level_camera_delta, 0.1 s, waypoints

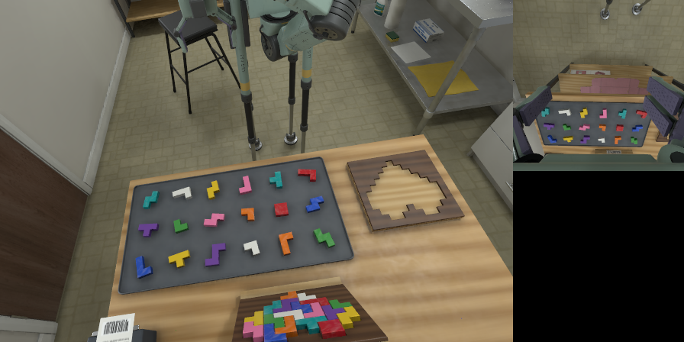R -167 408 682, 0 100 0, 99 0 14, 120. Base. Camera 704, -8 83 55, 100 10 0

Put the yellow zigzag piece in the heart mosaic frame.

R499502497500500500500 B548473500
